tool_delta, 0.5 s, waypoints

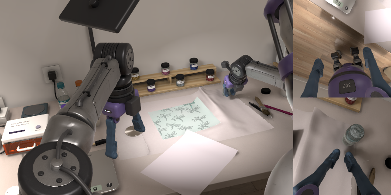R 303 722 1286, -9 83 55, 98 -3 21, 13. L -91 470 646, 0 100 0, 55 0 84, 100. Camera 1519, -4 49 87, 100 9 0

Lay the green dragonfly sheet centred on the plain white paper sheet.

R514410494489501486522 L500500500
